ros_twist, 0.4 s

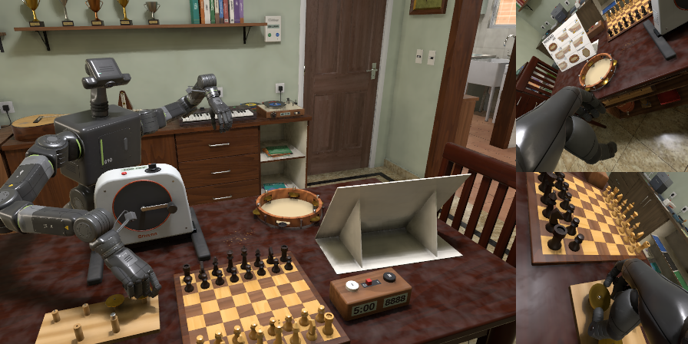R 642 -412 799, -1 1 -100, 100 7 -1, 23, tips 17 20 107, 17 73 108, 6 44 69, -10 40 61, -21 40 55. L 344 382 1010, 0 0 -100, -91 42 0, 52, tips 15 -14 124, 21 -80 126, 4 -80 125, -13 -81 122, -28 -83 109. Base. Camera 1276 -905 1450, -46 80 -38, 87 49 -2

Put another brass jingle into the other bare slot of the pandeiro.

right_twist: {linear: {x: 0.001, y: 0.000, z: 0.039}, angular: {x: 0.00, y: 0.00, z: 0.00}}
right_gripper: {position: 0.019}
right_thumb: {thumb_x: 0.000, thumb_y: 0.000, thumb_z: 0.000}
right_index: {index_x: 0.000, index_y: 0.000, index_z: 0.000}
right_middle: {middle_x: 0.000, middle_y: 0.000, middle_z: 0.000}
right_ring: {ring_x: 0.000, ring_y: 0.000, ring_z: 0.000}
right_little: {little_x: 0.000, little_y: 0.000, little_z: 0.000}
left_twist: {linear: {x: 0.000, y: 0.000, z: 0.000}, angular: {x: 0.00, y: 0.00, z: 0.00}}
left_gripper: {position: 0.052}
left_thumb: {thumb_x: 0.000, thumb_y: 0.000, thumb_z: 0.000}
left_index: {index_x: 0.000, index_y: 0.000, index_z: 0.000}
left_middle: {middle_x: 0.000, middle_y: 0.000, middle_z: 0.000}
left_ring: {ring_x: 0.000, ring_y: 0.000, ring_z: 0.000}
left_little: {little_x: 0.000, little_y: 0.000, little_z: 0.000}
cmd_vel: {linear: {x: 0.000, y: 0.000}, angular: {z: 0.000}}
